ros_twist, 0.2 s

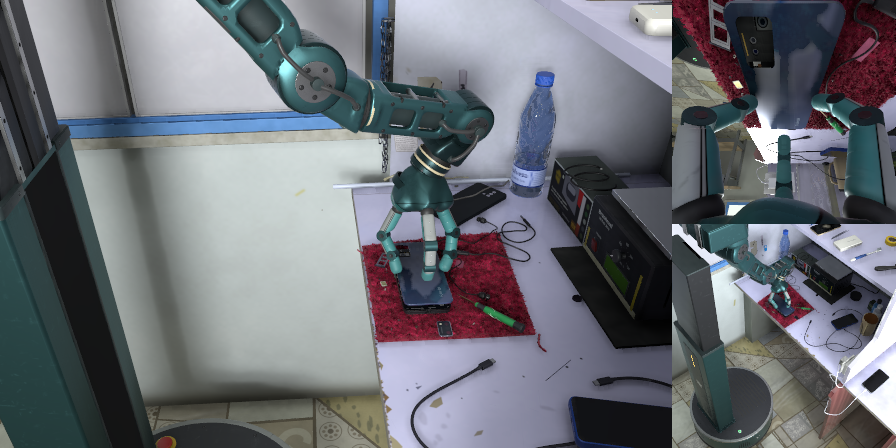R 446 66 52, 0 -41 -91, 87 -45 20, 66, tips 0 -44 152, 39 23 153, -31 18 151. Camera 280 -698 628, 3 84 -54, 100 -5 -2

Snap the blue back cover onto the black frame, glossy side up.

twist: {linear: {x: -0.001, y: 0.004, z: -0.020}, angular: {x: 0.00, y: 0.00, z: 0.00}}
gripper: {position: 0.051}
thumb: {thumb_x: 0.000, thumb_y: 0.000, thumb_z: 0.000}
index: {index_x: 0.000, index_y: 0.000, index_z: 0.000}
middle: {middle_x: 0.000, middle_y: 0.000, middle_z: 0.000}
